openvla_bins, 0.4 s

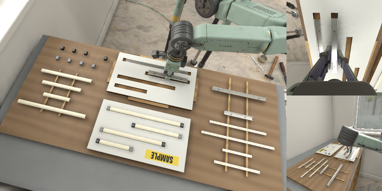R 112 -93 764, -3 37 93, -23 90 -37, 16. Base. Camera 737, 3 -37 -93

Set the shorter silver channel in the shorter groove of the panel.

128 131 134 128 128 128 22 128 128 128
